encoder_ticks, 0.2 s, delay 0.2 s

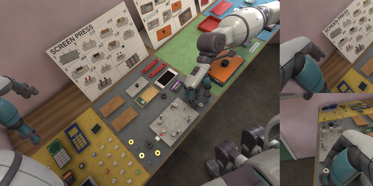R joints 114 17 -88 114 112 -54 9, 391 235 39, -63 -3 -78, 0 100 -3, 14, tips 22 34 153, 23 83 155, 9 54 93. L joints 41 76 52 91 78 -109 -10, 490 771 326, 0 0 -100, -100 0 0, 119, tips 21 14 152, 30 -130 154, 6 -130 154. Torso joints 275. Camera 238 543 648, 47 -12 -88, -43 -90 -10
3350,2242,1048,3340,3323,1438,2154,14,22,34,153,23,83,155,9,54,93,2515,2916,2638,3086,2938,812,1933,119,21,14,152,30,-130,154,6,-130,154,275

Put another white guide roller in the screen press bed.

3476,2245,981,3449,3090,1517,2396,15,22,34,153,23,83,155,9,54,92,2515,2915,2639,3086,2937,812,1933,119,21,13,152,30,-130,154,6,-130,154,275
